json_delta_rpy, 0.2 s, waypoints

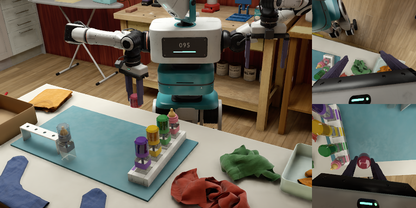R 366 -199 201, 0 -1 -100, -60 -80 1, 49. L 288 333 331, 0 0 -100, 0 100 0, 128. Base. Camera 1699 81 916, -87 -13 -48, -12 99 -5

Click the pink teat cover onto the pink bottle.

{"right": {"position": {"x": 7.8, "y": 52.0, "z": 8.8}, "rotation": {"roll": 0.2, "pitch": 0.2, "yaw": 4.0}, "grip": 0.36}, "left": {"position": {"x": 0.0, "y": 0.2, "z": -0.2}, "rotation": {"roll": -0.1, "pitch": 0.0, "yaw": 0.0}}, "base": {"forward": -0.1, "left": 0.0, "turn_left": 0.0}}
